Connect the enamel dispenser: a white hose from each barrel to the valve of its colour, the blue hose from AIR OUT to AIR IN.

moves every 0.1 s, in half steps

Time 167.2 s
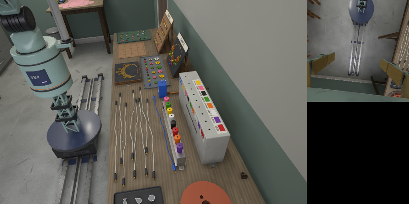C542 R321617394500600500599500512176e307452479

hold
B500500503
B500500511
B500500523
B500500536
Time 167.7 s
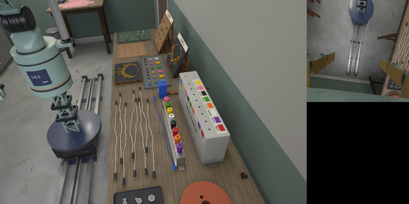C542 R329617396500600500599500516176e310452480

B500500547
B500500557
B500500565
B500500571
B500500576
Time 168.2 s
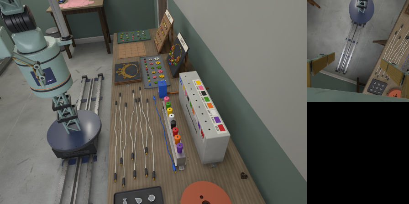C542 R366617408499600500593501538176e327452485

B500500580
B500500581
B500500580
B500500578
B500500574
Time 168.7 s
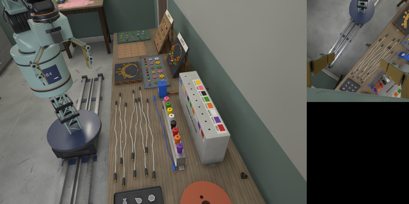C542 R407617435499600499578501563176e349452498

B500500568
B500500561
B500500552
B500500541
B500500529
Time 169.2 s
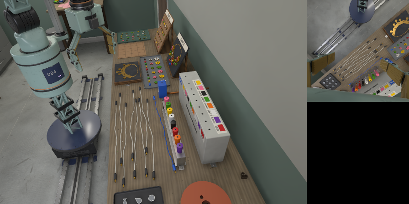C542 R430617459499600499564501577176e361452511

B500500517
hold
hold
hold
hold
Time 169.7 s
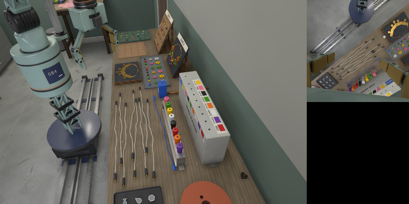C542 R432617461500600500563500578176e362452513

hold
R521514512500488500500
R541528524501472498474
R553538531500448496500
R550534529500430493460
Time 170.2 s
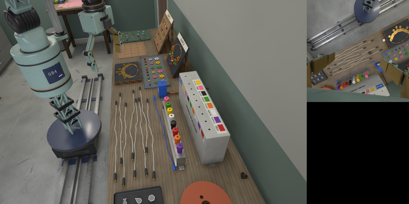C542 R440623466501600500540499592170e368455512

R546532529501420491460
R548534528501420491462
R547532527499422490460
R547532527499422490466
R548532528497420489460
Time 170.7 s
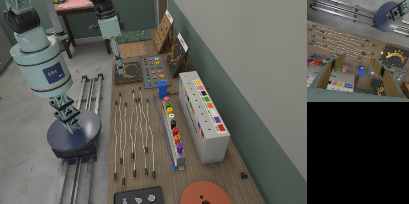C542 R452631473506600502468500595098e377459512

R547532527497420489470
R548532528495422488500
R548532528494422490474
R548532528493422489500
R548532528493422489460
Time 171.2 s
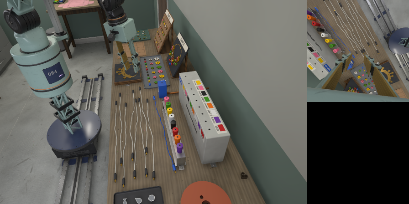C542 R465640481512599504414508550046e387465513

R546532529493422489500
R548534528493422489500
R552534530492426490500
R555538532492436490500
R552536530493458491500
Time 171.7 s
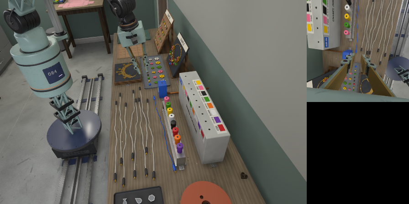C542 R478649489515599505402516487027e397472514

R540528526499482495500
R526514515500496496500
R515508506
hold
R501500503
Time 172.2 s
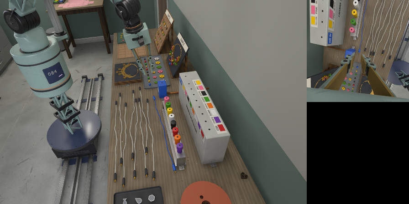C542 R483652491517598506403517483027e402476515

hold
R500500500500500500500
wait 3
R500506500
R500518500e500518500
R500536500e500536500
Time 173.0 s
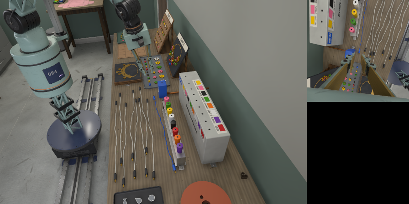C542 R483654491517598505403518483027e403477515

R499550502e501548498
R500552500e504548498
R500550500e504546498
R500542500e500542500
R500540500e499540502
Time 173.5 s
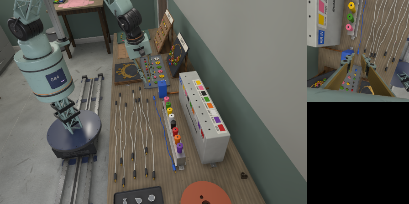C542 R483667492517598506403518483027e403490515

R500538500e497540501
R500542500e500542500
R500538500e497540501
R500528500e494534503
R500510500
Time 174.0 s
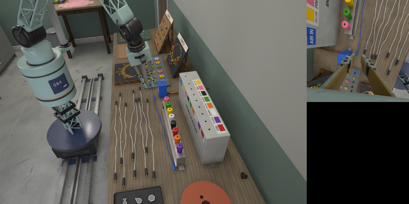C542 R483677492517598506403518483027e403500515

hold
hold
hold
hold
R505524503
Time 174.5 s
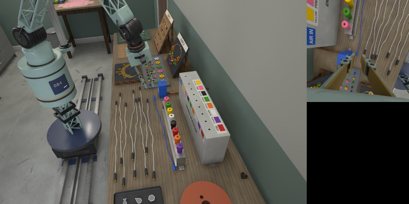C542 R483677492517598506403518483027e402500515

R509550505
R515572506
R515572506
R513562505
R509550505
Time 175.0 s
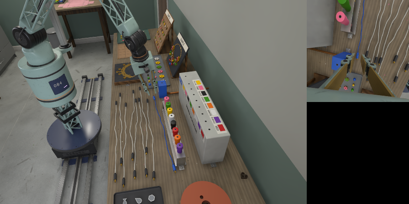C542 R486693493516599506403517483027e412511513

R503528502
R502514501
R500504500
R500500500500500500500
hold
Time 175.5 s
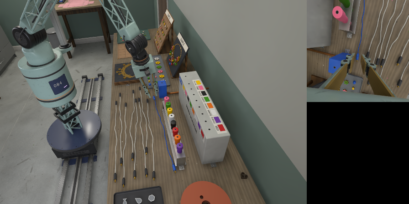C542 R487697493517598506403517483027e415513512

R500500500
hold
hold
R504516500
R508532502
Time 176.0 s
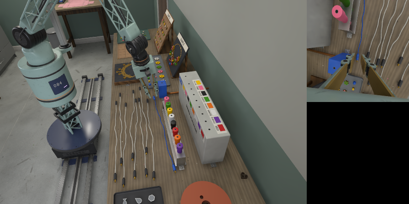C542 R487699493516598506403517483027e415514512

R508538502
R505528503
R502518501
R502514501
hold
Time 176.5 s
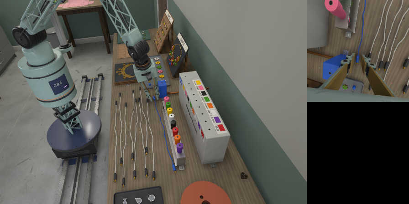C542 R488704494516598506403517483027e419519511

hold
hold
R500502500500500500473
hold
hold
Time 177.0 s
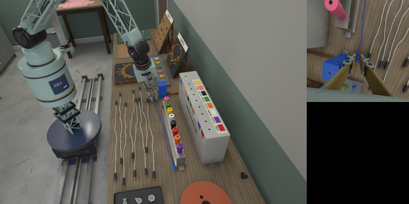C542 R488704494516599505403517483012e419519511

R502502501
hold
hold
hold
hold
R492476502
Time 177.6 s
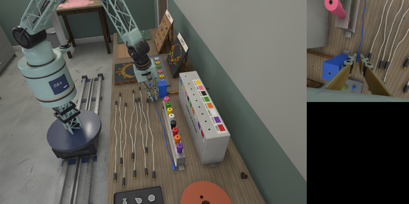C542 R488705494516599505403517483011e419519511

R483450506503506502500
R464428509512524507500
R452428514521542515500
R445436514532558521500
R445444514538570527500
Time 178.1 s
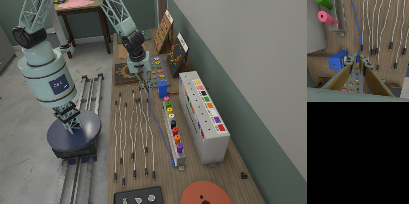C542 R479689497512598513401511512011e409508511

R449456512542574531500
R449458512543576534500
R449458512541576533500
R449458512541574533500
R446458513543574534500
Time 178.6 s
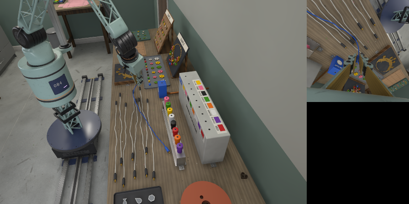C542 R466677500505591541433473569011e401505501

R446460513544574535500
R446458513545572538500
R446458513545570538500
R446458513545568538500
R445458514547566539500
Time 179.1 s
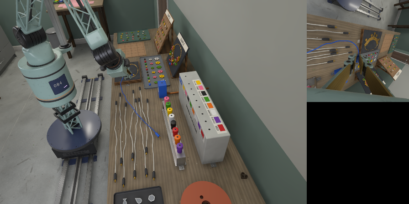C542 R452666503514574565499434575011e390504487

R454454510549564538500
R471454506551562539500
R509470496552560538500
R545492487552560538500
R565512480555558537500
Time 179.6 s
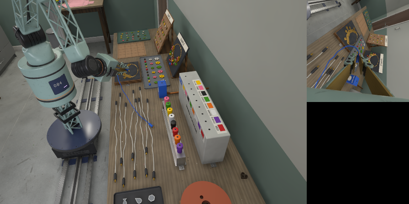C542 R450658504535552578556422527011e384508474

R565518480557560533500
R565520480558560532500
R563520479557560529500
R565522480558558527500
R566522483561556526500
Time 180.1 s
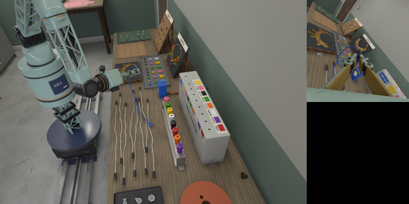C542 R467663499562526574573446458011e392527461

R568524487563554523500
R571528490562552520500
R577534499560548517500
R583538505551540511500
R581538513534528506500
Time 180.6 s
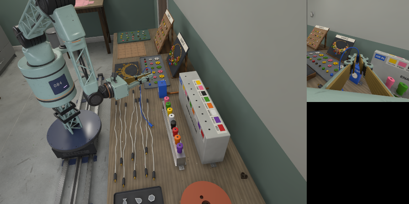C542 R486670498585506552553493415011e407547460

R567534516518516501500
R551526516
R536520514
R520512509
hold
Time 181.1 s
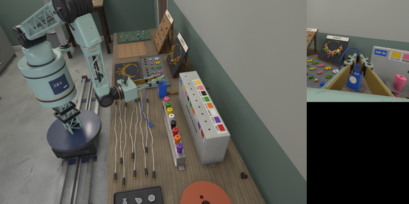C542 R498676501588502547547500412011e418556466

hold
R500500500
hold
hold
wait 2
R499506502
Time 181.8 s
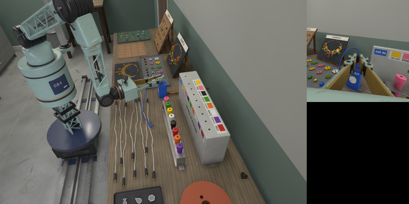C542 R498676501589502546546500411011e418556466

R499512502498500499500
R500516500
R500516500499500502500
R500514500
R502512501
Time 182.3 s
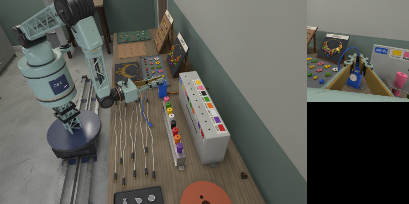C542 R498679501589502546546499411011e419559465

hold
R502508501
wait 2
R502518501498500503500
R502528501497500505500
R502536501498500508500
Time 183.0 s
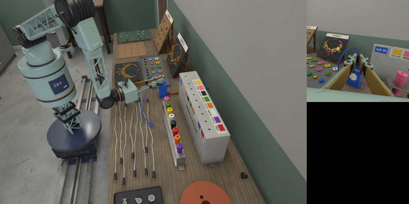C542 R498680501588502547547499411011e419561465

R503538502497500510500
R503532502
hold
hold
R502522501495500509500
R502510501497500505500
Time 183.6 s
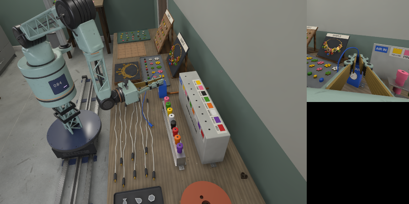C542 R498681501588501547547500412011e420562464

R502504501
R502498501498500503500
R502496501
hold
hold
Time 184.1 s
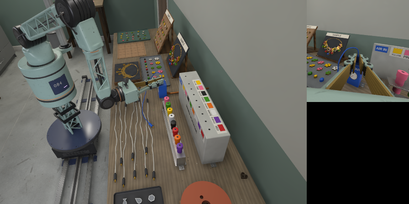C542 R498681501588503547547500412011e419560465

R500498500501500498515
hold
hold
hold
hold
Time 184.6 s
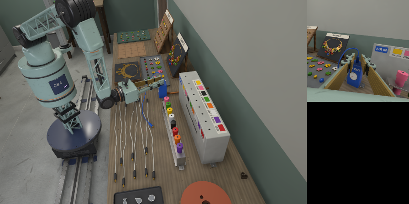C542 R498681501588502547547500412026e419561465

hold
R490496494
R468488484
R447474471495498501500
R433460463488490505500
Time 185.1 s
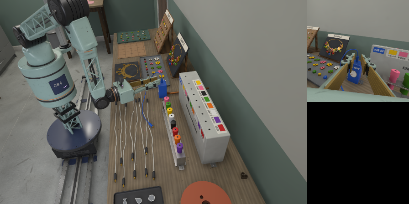C542 R491677497588504547547498412026e415557461

R439450462477478507500
R454446464464468509500
R471452462455460513500
R483470446449456516500
R493492429446454517500
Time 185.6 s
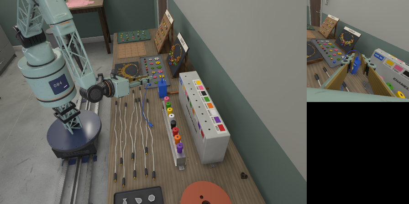C542 R481666486569531565572476435026e395531460

R502508425443454518500
R507516428443454518500
R510522432442456517500
R510526432443458515500
R511524434443458515500
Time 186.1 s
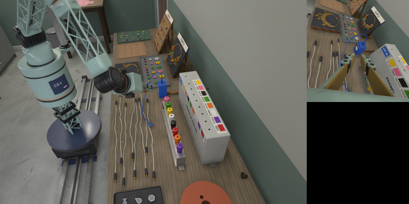C542 R482671467535569563593467484026e395524467

R512526435440458516500
R511528437440456516500
R509528441440456516500
R508532442440456516500
R508538447440456516500
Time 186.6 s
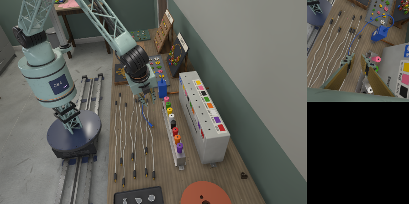C542 R484678451506595530592484535026e404523479

R509546449440456516500
R507556456444460513500
R504562465454468510500
R500562472468478507500
R500556484482490503500
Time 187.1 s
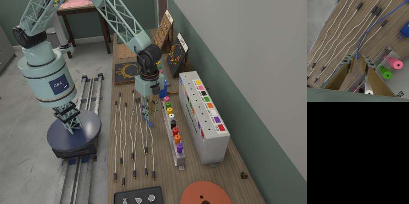C542 R485693441493600495579509561026e415527490

R498542492
R498522499
R499510502
hold
hold
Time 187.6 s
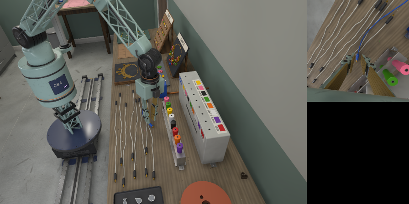C542 R484697441493599493579510561026e418530490

R500500500
hold
R503500495
R515500483499500497500
R523500472498500492500
R527502465497500482500
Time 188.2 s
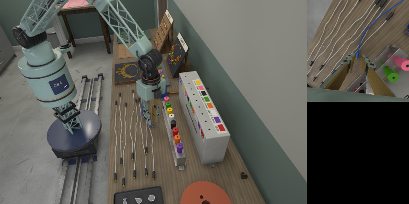C542 R487697438495600492579509561026e418531488

R524500463496500475500
R521498468498500480500
R516498477
R512500488
R503500495
